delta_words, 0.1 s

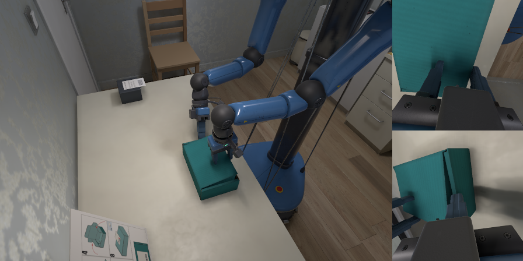R 32 744 664, 5 82 -58, -27 57 78, 0. L 109 721 533, 9 100 3, 94 -10 32, 52. Base. Camera 825, 1 73 68, 100 -1 0

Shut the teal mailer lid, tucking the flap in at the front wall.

R down 5 near 1 tipaway 1 L right 2 down 14 near 1 tipaway 1 tipright 2 close 1 B500500500
